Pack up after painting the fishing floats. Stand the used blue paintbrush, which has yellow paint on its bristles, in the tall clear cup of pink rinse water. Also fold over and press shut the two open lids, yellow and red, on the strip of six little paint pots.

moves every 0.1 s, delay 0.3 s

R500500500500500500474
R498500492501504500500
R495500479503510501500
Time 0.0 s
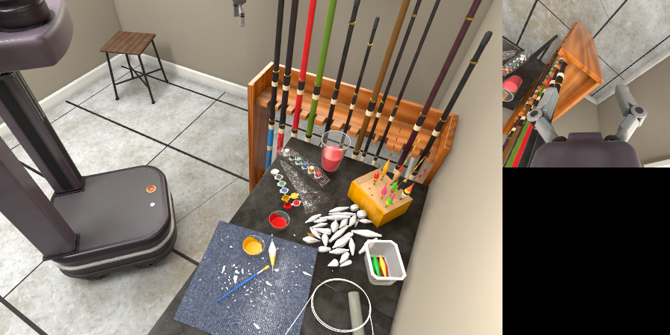C547 R487615525500600500474500596070e463566519

R491500461505517502500
R487499446507524502500
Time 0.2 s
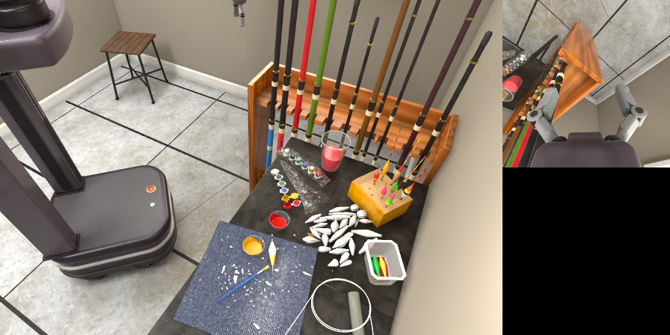C547 R486615524500600500476500597065e463566517

R486499438508529503500
R487498436508531503500
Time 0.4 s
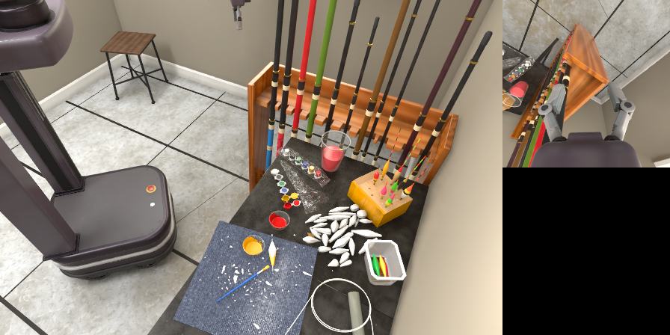C547 R485615516499600504488496599044e461566509

R490498437507531503500
R492498437507530503500
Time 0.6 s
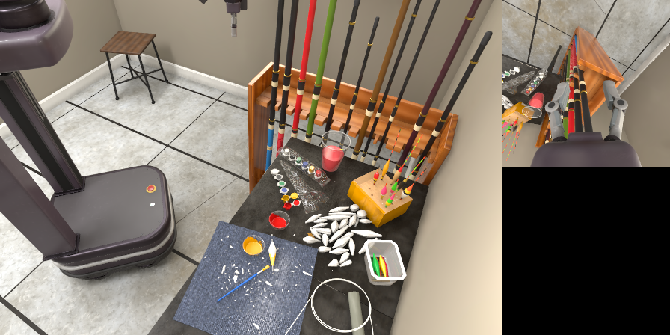C547 R482615503498599510510490599044e458566495

R494497437508530503500
R495497437508531503500
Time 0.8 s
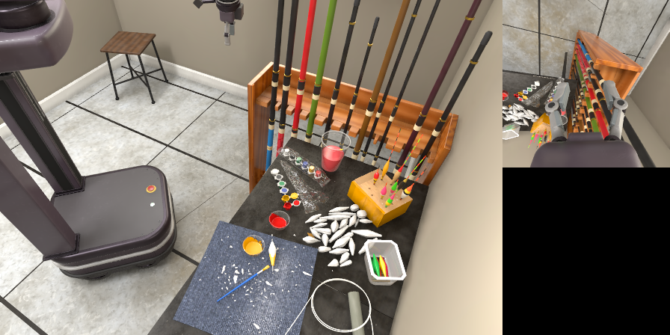C547 R479614489499599517533485593044e455566481

R497496436508531503500
R498496435509530503500
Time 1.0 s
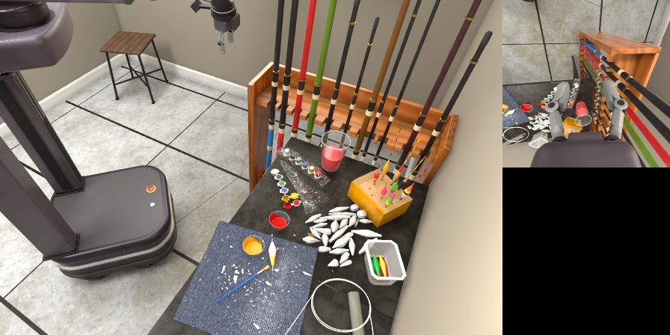C547 R478614475502597523553480582044e453566467

R500496434509529502500
R501496434508528502500
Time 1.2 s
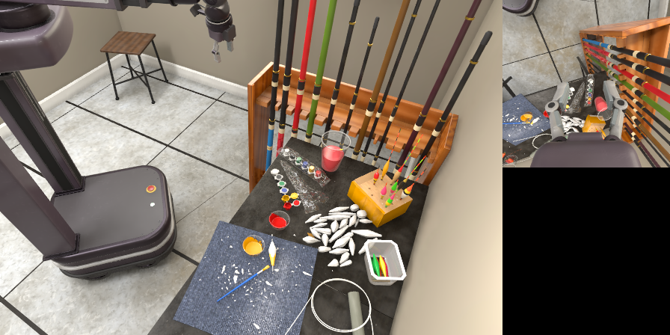C547 R477613462505596528571476566044e451566454

R502495435509528503500
R502495435509527502500
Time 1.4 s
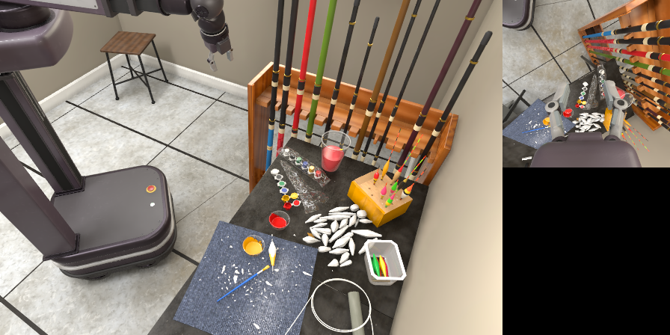C547 R477612447511594534584474547044e449566440

R503495435509525502500
R503494435509524502500
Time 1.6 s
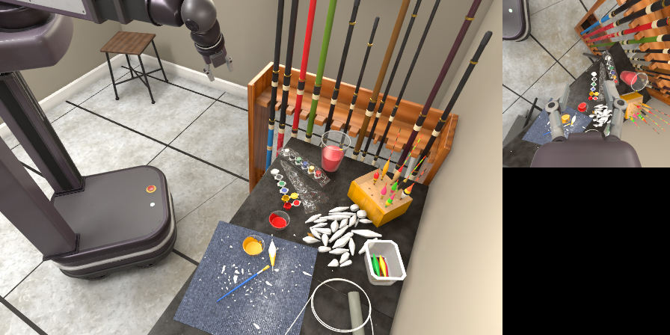C547 R477611433516591537593473526044e448566426

R503494435509524502500
R503494435510523501500
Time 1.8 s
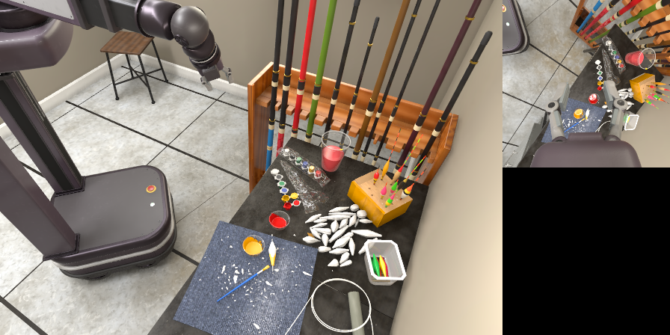C547 R478609415524588541596473501044e446566413

R503493435510521501500
R504493435510520501500
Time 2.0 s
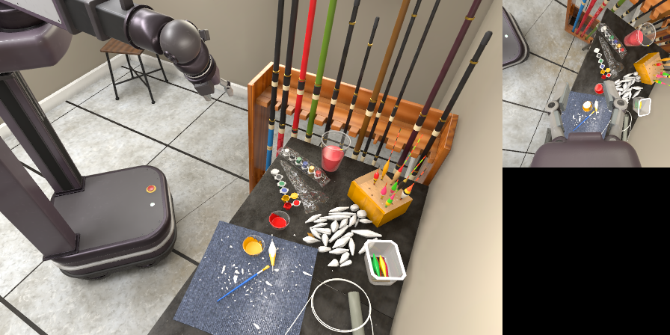C547 R479608405529586542596475486044e445566399

R503493435510520501500
R503493435510520501500
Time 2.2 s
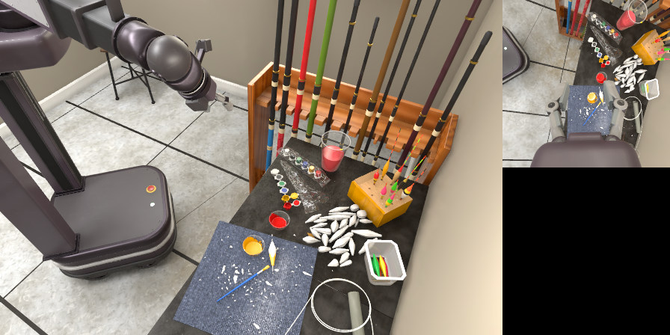C547 R479607390535583543592477469044e444566386

R502493435510518501500
R502493435510517500500
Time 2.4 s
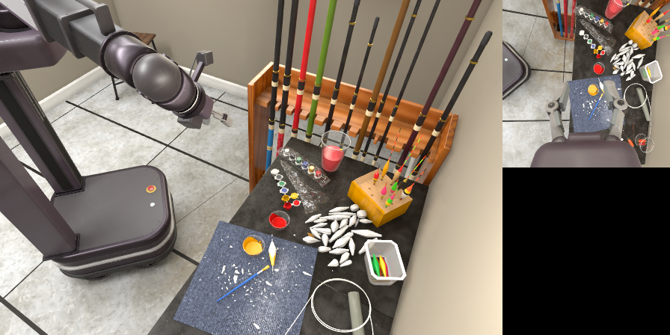C547 R480605373542579544585482450044e443566373

R502492435511517500500
R502492435511517500500
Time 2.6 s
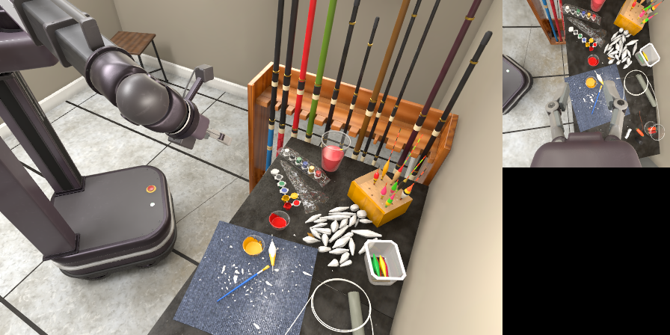C547 R481603358548576544578487438044e442566359

R501493444509514500500
R500494457507510500500
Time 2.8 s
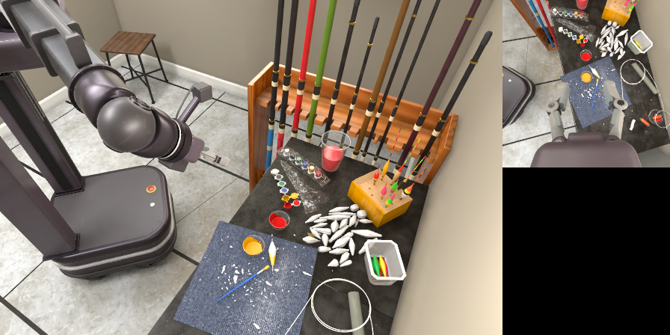C547 R481602348552573544571491430044e441566346

R500496475504506500500
hold
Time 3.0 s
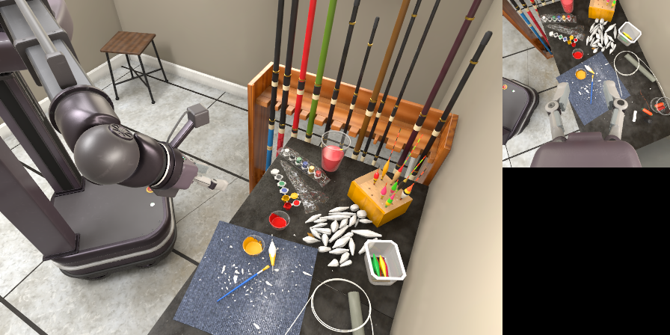C547 R481601335557570543563497422044e440566334

R501500499
R501500501500500500500
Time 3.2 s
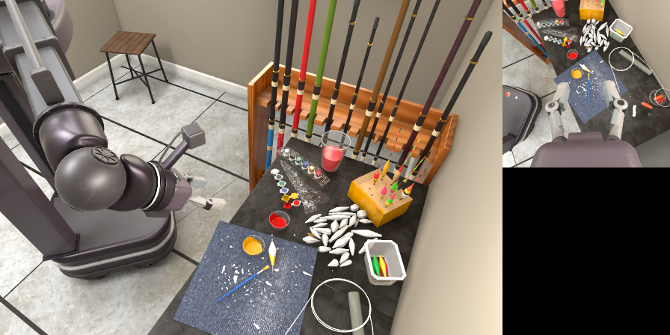C547 R481600328559568543559500419044e439566328

hold
hold
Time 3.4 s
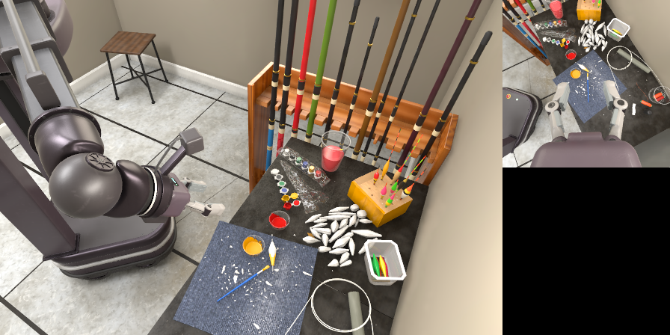C547 R481600328559568543559500419044e439566328

R500503500e500503500
R500507500e500507500
R500511500e500511500
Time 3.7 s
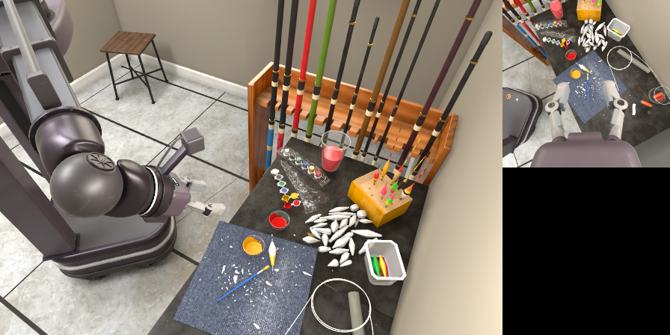C547 R482600328559568543559500419044e439566328

R500514500e500514500
R500517500e500517500
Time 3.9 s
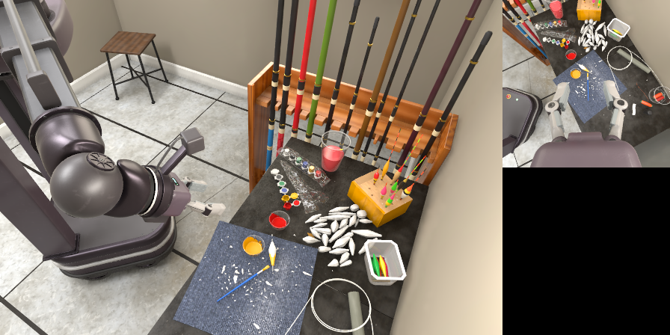C547 R481600328559568543559500419044e439568328

R500520500e500520500
R500523500e501521500
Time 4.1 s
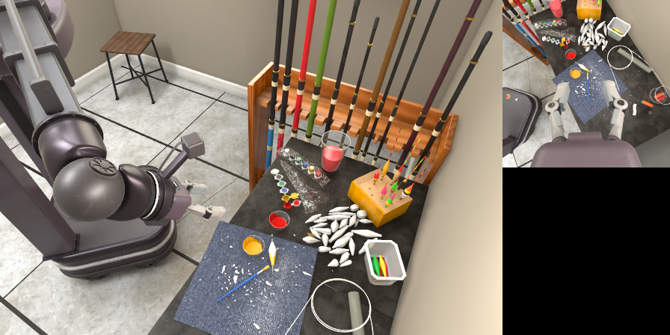C547 R481603328559568543559500419044e439571328

R500525500e501522501
R501528500e502522501
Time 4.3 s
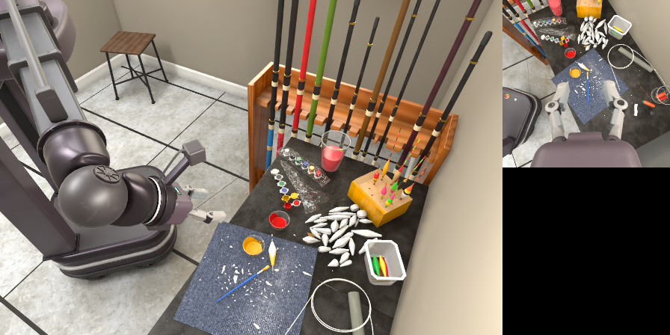C547 R481608328559568543559500419044e439575328

R501527500e502522501
R500526500e501522501
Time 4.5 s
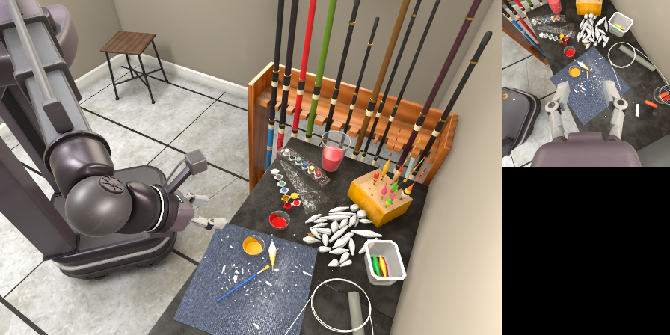C547 R481612328559568543559500419044e439580328

R499526500e500522501
R500527500e500522501
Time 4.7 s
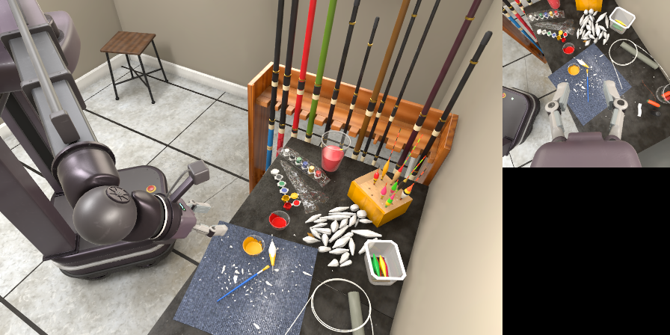C547 R482618328558569542559500419044e440585328

R500526500e501522500
R500526500e500522500
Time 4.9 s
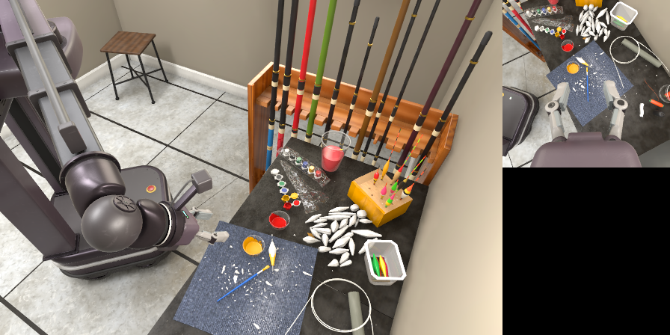C547 R482623328558569542559500419044e440590328

R500526500e500522500
R500526500e500522500
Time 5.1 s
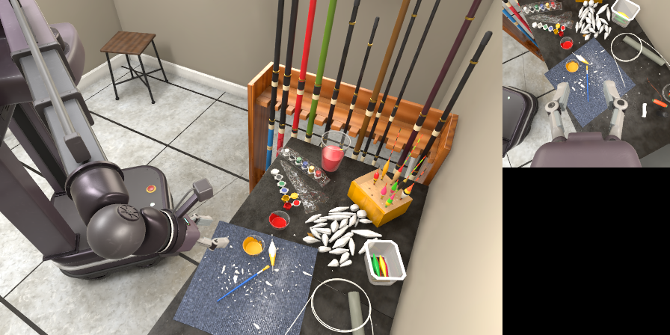C547 R482629328558570542559500419044e440595328

R500526500e500522500
R500526500e500522500
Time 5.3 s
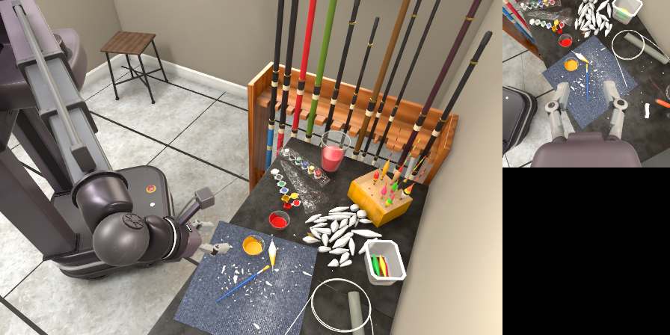C547 R481633328558570542559500419044e440600328

R500526500e501522501
R500525500e500522500
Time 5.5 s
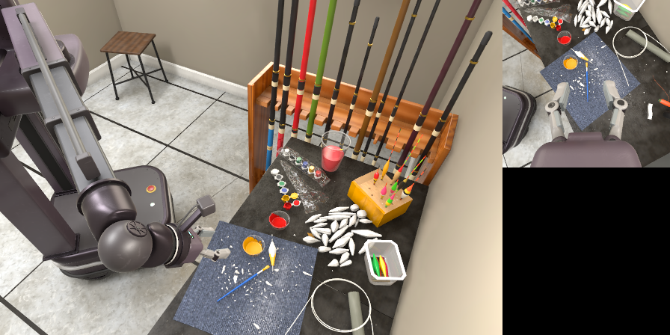C547 R482638328558570542559500419044e440605328

R500525500e500522500
R500526500e501522501
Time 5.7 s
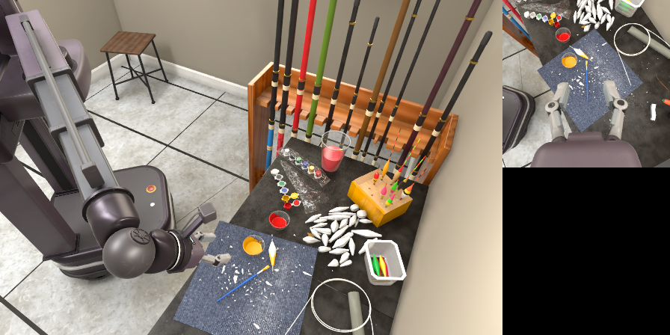C547 R481643328558570542559500419044e440610328

R500526500e501522501
R500526500e501522501
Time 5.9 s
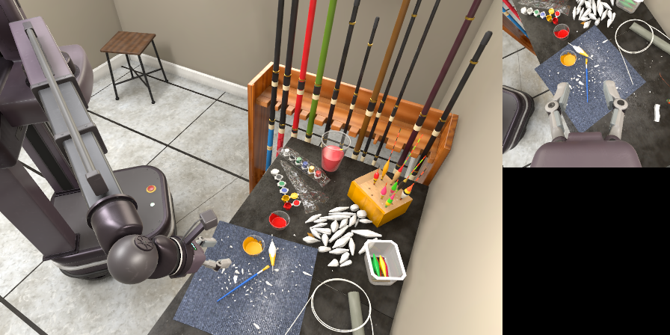C547 R481648328558569542559500419044e440615328

R500526500e501522501
R500526500e501522501
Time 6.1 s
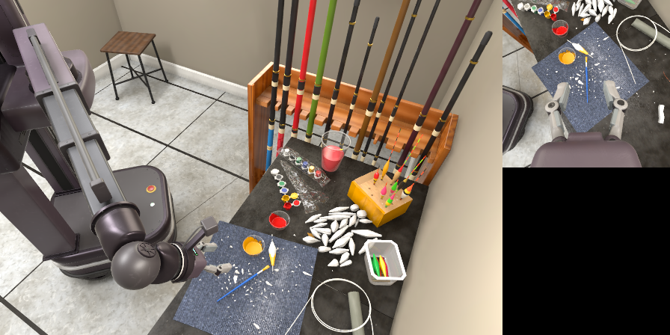C547 R481654328558570542559500419044e440620328

R500526500e501522501
R500526500e500522500
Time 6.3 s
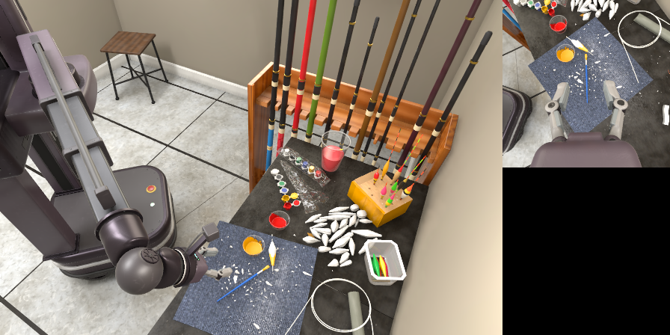C547 R481659328558570542559500419044e440625328

R500526500e501522501
R500525500e500522500
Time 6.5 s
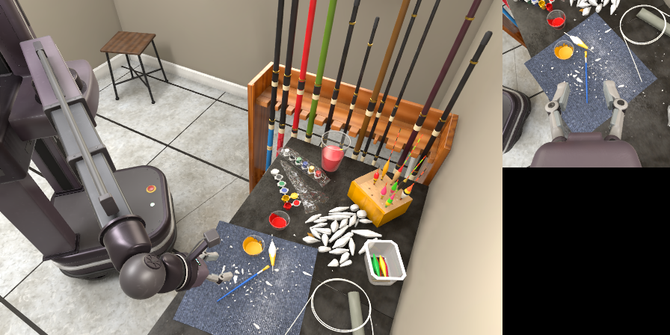C547 R481663328558570542559500419044e440630328

R500526500e501522500
R500526500e501522500
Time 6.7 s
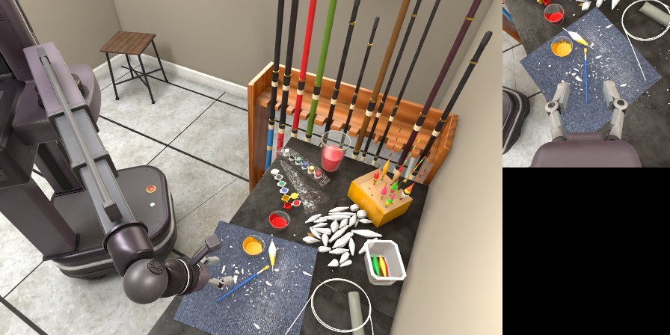C547 R481669328558570542559500419044e440635328

R501526501e501522501
R500526500e501522501
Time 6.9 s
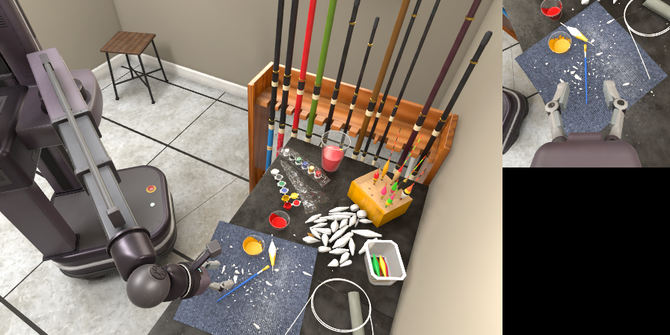C547 R481673328558569542559500419044e440640328

R500525500e500522500
R500526500e500522500
